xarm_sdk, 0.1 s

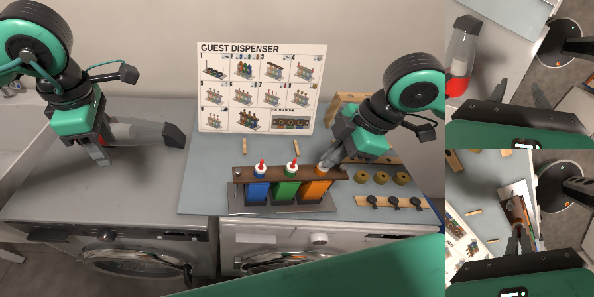R 367 -310 190, 7 24 -97, -95 30 0, 7. L 443 158 251, 0 0 -100, -100 -3 0, 54. Base. Camera 130 -16 569, 64 -13 -76, -20 -98 0
right.set_servo_cartesian([366.5, -309.8, 189.5, 179.8, 14.4, -107.4])
right.set_gripper_position(53)
left.set_servo_cartesian([442.7, 158.2, 251.3, 180.0, 0.2, -88.5])
left.set_gripper_position(417)
base.move(0.0, 0.0, 0.0)

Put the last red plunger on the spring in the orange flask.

right.set_servo_cartesian([366.5, -310.0, 189.5, 179.8, 14.4, -107.4])
right.set_gripper_position(0)
left.set_servo_cartesian([442.7, 158.1, 251.3, 180.0, 0.2, -88.5])
